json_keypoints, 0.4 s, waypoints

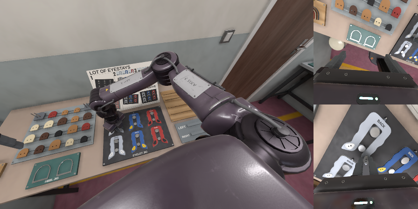R 468 16 29, 0 0 -100, 47 -88 0, 15. L 446 362 273, 0 0 -100, 0 -100 0, 110. Base. Head -31 53. Camera 120 -37 633, 51 -32 -80, -52 -85 0
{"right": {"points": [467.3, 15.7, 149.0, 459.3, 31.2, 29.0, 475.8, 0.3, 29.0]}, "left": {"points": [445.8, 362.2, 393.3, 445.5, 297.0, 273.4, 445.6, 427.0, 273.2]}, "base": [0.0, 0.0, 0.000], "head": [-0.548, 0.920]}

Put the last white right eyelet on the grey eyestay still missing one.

{"right": {"points": [469.3, 15.7, 141.1, 463.2, 27.7, 21.0, 475.9, 3.7, 21.1]}, "left": {"points": [446.0, 362.5, 393.3, 445.5, 297.3, 273.4, 445.6, 427.3, 273.2]}, "base": [0.2, 0.1, 0.000]}
